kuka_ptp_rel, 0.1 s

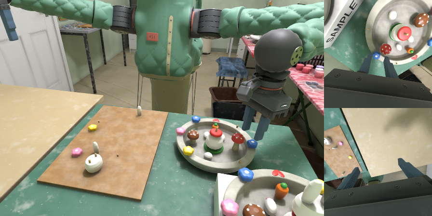R joints 114 52 -94 100 -73 102 -131, 754 -300 297, 0 0 -100, 0 -100 0, 110. L joints 111 65 -110 110 97 -85 -10, 716 401 88, 0 -1 -100, -81 -59 0, 35. Torso joints 485. Camera 1185 274 406, -83 -21 -51, -25 97 1

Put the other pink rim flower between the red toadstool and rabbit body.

L: PTP_REL {A1 0.17, A2 -1.65, A3 0.12, A4 -0.21, A5 0.62, A6 0.19, A7 3.82}
L: GRIP(34.2)
